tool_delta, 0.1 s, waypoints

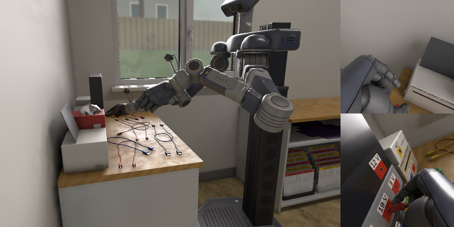R -365 315 1309, -90 41 -14, -18 -6 98, 0, tips 3 42 120, 17 58 125, 6 45 63, -10 42 56, -22 42 51. L -107 177 847, -61 69 40, 56 1 83, 18, tips 15 -24 124, 16 -70 125, 6 -43 75, -10 -40 66, -22 -39 60. Base. Camera 1175, 0 23 97, 100 0 0

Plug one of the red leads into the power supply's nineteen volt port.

R504491510498502496500t518532483i508462477m500500500r499499500l501499501 L500499501500500500501t500500500i500499500m500500500r500500499l500500500 B500500500
